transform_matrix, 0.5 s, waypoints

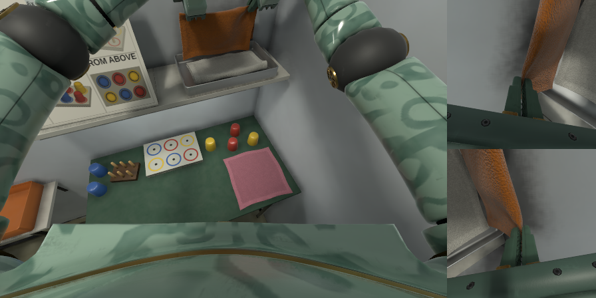R 732 -87 558, 65 23 -72, 68 25 69, 4. L 664 99 560, 66 24 -71, -67 -23 -70, 4. Base. Head 0 58. Camera 90 0 746, 53 0 -85, 0 -100 0
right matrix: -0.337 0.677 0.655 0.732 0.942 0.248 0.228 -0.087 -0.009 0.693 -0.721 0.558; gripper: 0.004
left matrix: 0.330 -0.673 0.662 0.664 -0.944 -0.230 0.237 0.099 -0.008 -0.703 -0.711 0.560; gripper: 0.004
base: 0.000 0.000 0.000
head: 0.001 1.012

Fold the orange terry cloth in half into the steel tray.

right matrix: -0.342 0.666 0.662 0.723 0.940 0.248 0.236 -0.090 -0.007 0.703 -0.711 0.541; gripper: 0.002
left matrix: 0.332 -0.670 0.665 0.655 -0.943 -0.227 0.242 0.095 -0.011 -0.707 -0.707 0.543; gripper: 0.002
base: 0.000 0.000 -0.001
